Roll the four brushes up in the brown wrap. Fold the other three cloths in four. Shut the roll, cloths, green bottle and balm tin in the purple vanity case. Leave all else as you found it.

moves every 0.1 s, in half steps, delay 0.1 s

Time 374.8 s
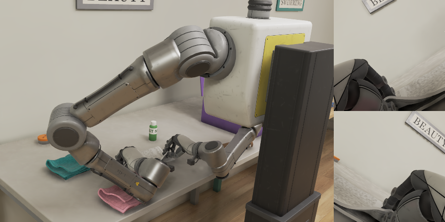C519 R511668599452575546452434558000t518548633i526561637m506560636r489553631e606625621 L471668568464575556548566442000t518452633i525440636m506441635r489446631e438601488

Rt502517492 Lt502482492
Rt502517493 Lt502482492
Rt501515494i497486495m500493497 Lt501484493i497513495m500505497
Rt500507497i498491496m500496498r500503500 Lt500493497i497508497m500503499r500497500
Rt499497500i498497498m500499499r500506500 Lt499503500i498503499m501500500r500494500
Rt499494501i499499499m500500499r500507500 Lt499506501i499501499r500494500
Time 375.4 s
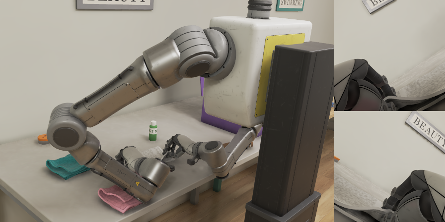C519 R511668599452575546452434558000t518547633i526561636m506560636r489555631e606625621 L471667568464575556548566442000t518454633i525439636m506441635r489444631e438601488

Rt499493502 Lt499506501m500499500
Rt499495501i499499499 Lt499504501
Rt499495501i499501499m500502500r500503500 Lt499505500i500498500m500498500r500497500
R503496499t500498500i500502500 Lt500502500r500498500
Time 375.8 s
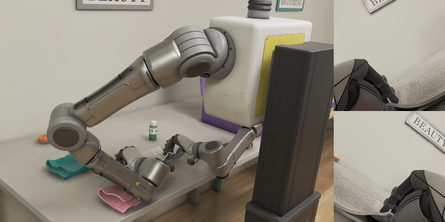C519 R511668599452575546452434558004t517539635i524560635m506560635r489561631e606625621 L471667568464575556548566442004t517460635i525440635m506440635r489439631e438601488

Rt500498500i500504501m500503501r500503500 L503496499t500503500i500496501m500496500r500496500
R503496499m500503500r500503500
Rt500498500i500503500m500503500r500503500 L503496497t500503500i500496500m500496500r500496500
R503496497t499497500i500504500m500504500r500504500 L503496497t500503500i500497500m500497500r500497500
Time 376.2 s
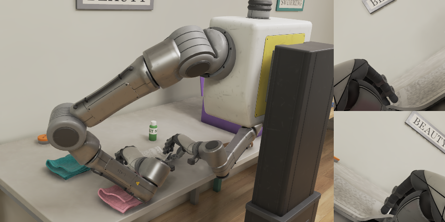C519 R511667599452575546452434558010t516537635i525564636m506564635r489565631e606625622 L471667567464575556548566442011t516463634i525436636m506436635r489435631e438601488

R503496497t500498500i500502500m500502500r500502500 L503494497
R503496497t499496500i500504500m500504500r500504500 L503494497t499504500i500496500m500496500r500496500
R509494490t500498500i500502500m500502500r500501500e498498499 L509494490t500502500i500497500m500497500r500497500
R520494477t499495500i500505500m500505500r500504500e502502494 L519496479t499505500i500495500m500495500r500495500e511514472
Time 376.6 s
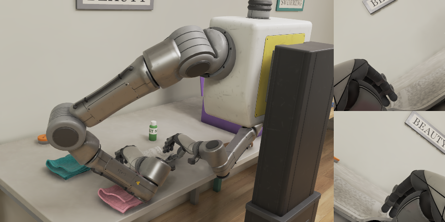C519 R512666598452575546452434558018t516534635i525568636m506568635r489568631e606624621 L472666567465575556548566442019t516467634i525432635m507431635r489431631e438600488

R527494469t500499500i500501500m500501500r500501500 L527494469t500502500i500498500m500498500r500498500e516520459
R530494466t499496500i500504500m500504500r500504500 L529494461t499504500i500496500m500496500r500496500e511516466
R524488472498498499500t500499500i500501500m500501500r500502500 L523488468498502499500t500502500i500498500m500498500r500498500
R511484487495496496500t499495500i500505500m500505500r500505500 L515484480495504496500t499505500i500495500m500496500r500495500
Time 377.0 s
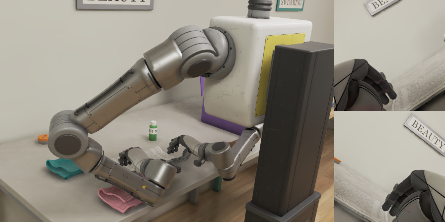C519 R517665592452575545451435558025t515530635i525571636m506571635r489572631e608626619 L477665560465575556548565441027t515471634i525428636m507427635r489427631e440603481

R503478497492490491500t500499500i500501500m500501500r500501500 L506476489490506492500t500502500i500498500m500498500r500498500
R501470503487484487500t499496500i500504500m500504500r500504500 L501470490485510489500t499504500i500496500m500496500r500496500
R501462503484480484500t500499500i500501500m500501500r500501500 L501464492482514486500t500502500i500499500m500498500r500499500
R499458502482478479500t499496500i500504500m500504500r500504500e503454556 L501458492478516484500t499504500i500497500m500497500r500497500e458426495
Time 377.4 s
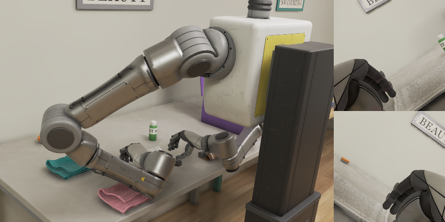C519 R517659591455583533440445558032t515527635i525575636m506575635r489575631e611621626 L478659557475583549548555432035t514475634i525424636m507424635r489423631e434595478

R499456502480476479500t500499500i500501500m500501500r500501500e497448560 L498456493476514484500t500502500e456420498
R499458502480476477500t499496500i500504500m500504500r500504500e495444559 L497458497476514484500t500503500i500497500m500497500r500497500e461418498
R499460502482478477500t500499500i500501500m500501500r500501500e493446554 L497460497476514484500e467420498
R497462501486480479500t499496500i500504500m500504500r500504500e486448548 L497462497477512486500t500502500i500498500m500498500r500498500e472424501
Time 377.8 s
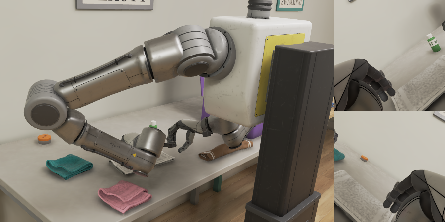C519 R517651591466593514423464553038t514524635i525578636m507578635r489579631e610610638 L478651556489593535545536419040t514478634i525421636m507421635r489420631e426578477

R495466503488480479500t500499500i500501500m500501500r500501500 L496466499478510489500t500502500i500498500m500498500r500498500
R492468504490480480500t499497500i500503500m500503500r500503500 L496468501478508491500
R489468507492480479500i500501500m500501500r500501500 L494468500478508491500t500502500i500498500m500498500r500498500
R484468510492480479500t500497500i500502500m500502500r500502500 L491468501478508491500m500499500r500499500
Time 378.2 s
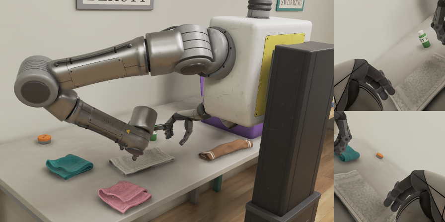C519 R516645591480598502412481543043t514522635i525580636m507581635r489581631e605599647 L477645555498598520542519411044t514479634i525419636m507419635r488418631e422564478

R482468511491480476500r500501500 L489468501478508491500t500502500m500499500r500499500
R481470513491480476500i500502500m500502500r500502500e456418545 L489470503478508491500e488422517
R479470512492478479500t500499500 L491470503480508491500i500499500m500499500r500499500e491420522
R479472514494480479500 L491472503480508491500e493428521
